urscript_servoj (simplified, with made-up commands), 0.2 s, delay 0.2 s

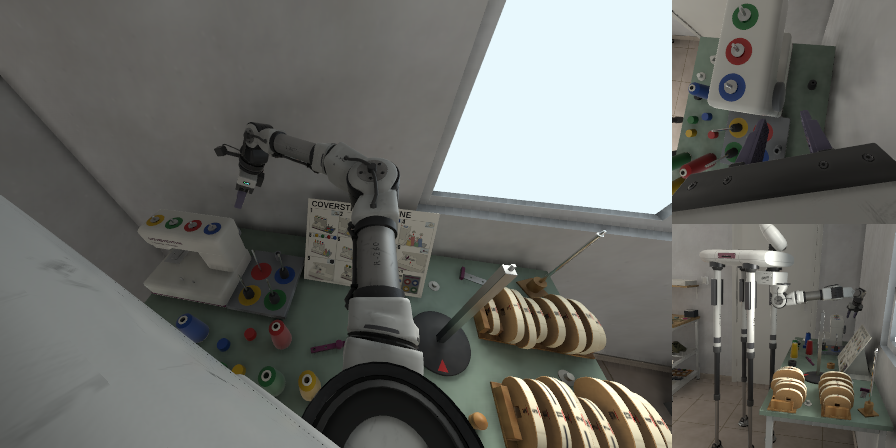R joints -17 101 -98 66 -54 68 -52, 582 574 1022, -32 38 -87, 78 63 -1, 46. Torso joints 686. Base. Head 29 46. Camera 241 38 1479, 61 33 -72, 48 -88 0
servoj([-0.3015, 1.7581, -1.7168, 1.1493, -0.9348, 1.1842, -0.9072])
rq_move(149)
set_torso([0.686])
set_base([0.000, 0.000, 0.0000])
set_head([0.4990, 0.7982])

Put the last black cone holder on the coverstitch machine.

servoj([-0.3000, 1.7587, -1.7164, 1.1516, -0.9347, 1.1836, -0.9067])
set_base([-0.023, 0.066, -0.0012])
